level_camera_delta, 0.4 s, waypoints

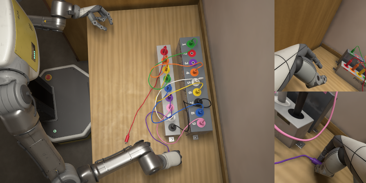R 151 1443 38, 0 100 0, 98 0 19, 3, tips 16 37 134, 17 65 136, 6 47 80, -11 43 71. L -151 1300 658, 66 51 -56, -65 0 -76, 12, tips 15 -30 134, 17 -71 135, 7 -47 80, -11 -44 71. Base. Camera 1460, -1 97 24, 100 1 0

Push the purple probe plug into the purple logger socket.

R499503499500500501497t502521492i504477491m500500496r500500497 L500500500500500500499t500499500i500500500m500500500r500500500
